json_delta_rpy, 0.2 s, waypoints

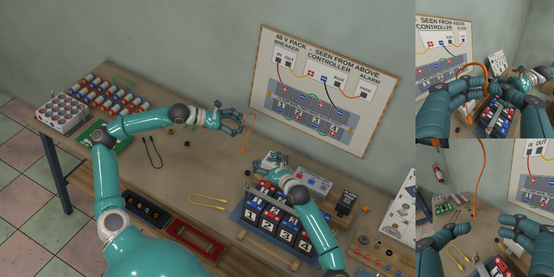R 595 -56 325, 55 80 -24, 83 -56 -1, 42, tips 0 -30 129, 12 29 131, -12 29 130. L 577 43 460, 56 -80 -22, -82 -58 0, 3, tips 0 12 131, 12 -7 131, -12 -10 132. Base. Camera -490 -414 1603, 60 33 -73, 54 -84 5

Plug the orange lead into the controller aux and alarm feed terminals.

{"right": {"position": {"x": 4.2, "y": 31.7, "z": -28.6}, "rotation": {"roll": 1.9, "pitch": -1.1, "yaw": -2.0}, "grip": 0.34, "thumb": {"thumb_x": 0.0, "thumb_y": 0.4, "thumb_z": 0.9}, "index": {"index_x": 0.0, "index_y": 1.0, "index_z": 0.0}, "middle": {"middle_x": 0.0, "middle_y": 0.8, "middle_z": 0.7}}, "left": {"position": {"x": 0.1, "y": 0.1, "z": -0.1}, "grip": 0.00, "thumb": {"thumb_x": 0.0, "thumb_y": -19.2, "thumb_z": -14.2}, "index": {"index_x": 0.0, "index_y": 14.9, "index_z": -9.3}, "middle": {"middle_x": 0.0, "middle_y": 16.8, "middle_z": -10.2}}, "base": {"forward": 0.1, "left": -0.2, "turn_left": 0.0}}
